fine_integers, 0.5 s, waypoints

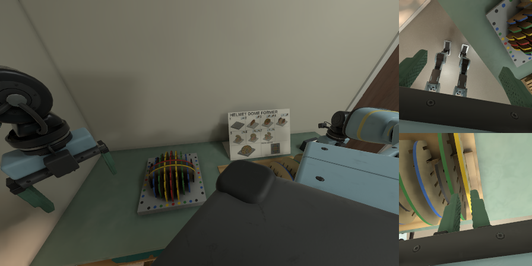R -23 -822 154, 0 0 -100, -61 -79 0, 16. L 431 -31 358, 0 0 -100, 0 -100 0, 110. Base. Head -49 34. Camera 115 -67 625, 54 -62 -56, -75 -66 0
-2280,-82179,15376,-29701,10138,94,1647,43075,-3101,35789,31408,12,20,11000,0,0,0,-8506,6001

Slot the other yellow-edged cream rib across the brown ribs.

-2693,-82331,13148,-29666,10374,137,1647,43092,-3111,35770,31411,13,15,11000,-15,-3,-2,-8506,6010
